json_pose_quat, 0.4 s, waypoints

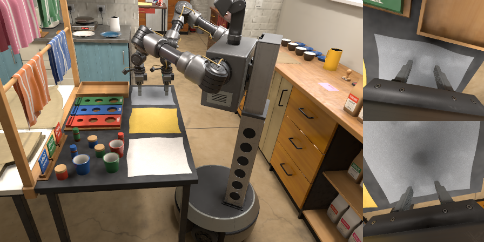R 430 -81 30, 0 0 -100, 49 -87 0, 56. L 570 -5 28, 0 0 -100, 49 -87 0, 55. Base. Camera -166 1258 722, 29 -80 -52, -93 -37 5
{"right": {"position": [0.430, -0.081, 0.030], "rotation": [0.000, 0.967, 0.254, -0.002], "gripper": 0.056}, "left": {"position": [0.570, -0.005, 0.028], "rotation": [0.000, 0.967, 0.254, -0.001], "gripper": 0.055}, "base": [0.000, 0.000, 0.000]}

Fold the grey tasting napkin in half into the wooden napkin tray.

{"right": {"position": [0.431, -0.081, 0.014], "rotation": [0.000, 0.967, 0.254, -0.001]}, "left": {"position": [0.570, -0.005, 0.014], "rotation": [-0.001, 0.967, 0.254, -0.001]}}
